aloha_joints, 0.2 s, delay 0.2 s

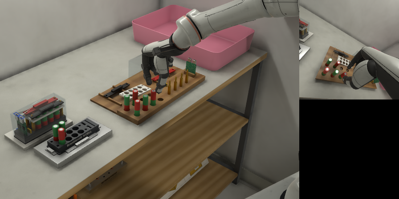R joints -7 11 112 -17 21 11, 672 87 880, 5 0 -100, 100 2 5, 18, tips 22 39 177, 21 94 178, 9 62 105, -14 57 94, -31 56 85. Torso joints 393. Camera -343 787 1604, 70 -47 -54, -54 -84 4
[-0.129, 0.186, 1.956, -0.301, 0.365, 0.190, 0.13, 0.022, 0.039, 0.177, 0.021, 0.094, 0.178, 0.009, 0.062, 0.105, -0.014, 0.057, 0.094, -0.031, 0.056, 0.085, 0.393]

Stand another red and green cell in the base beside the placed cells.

[-0.130, 0.211, 1.975, -0.324, 0.315, 0.241, 0.08, 0.022, 0.044, 0.176, 0.022, 0.088, 0.177, 0.009, 0.062, 0.104, -0.014, 0.057, 0.092, -0.030, 0.056, 0.083, 0.393]
